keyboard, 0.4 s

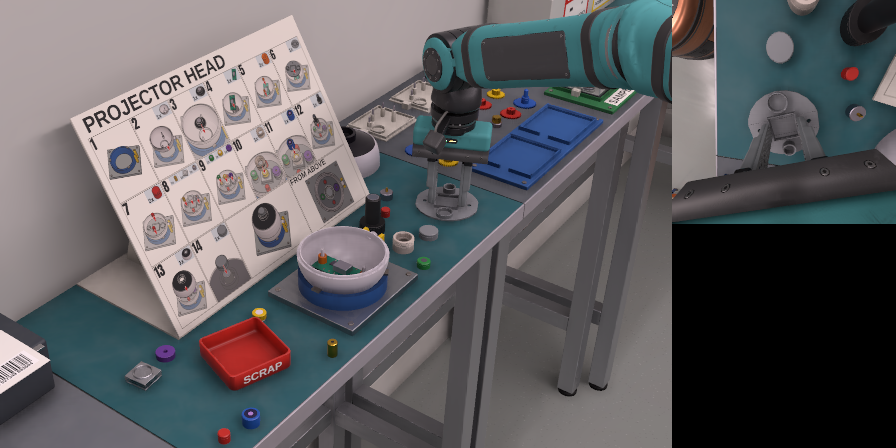R 175 785 1285, 0 100 0, -98 0 20, 35. Camera 803, 0 55 84, 100 -1 0

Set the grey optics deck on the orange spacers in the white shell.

> a9 r43 s13 q13 x35
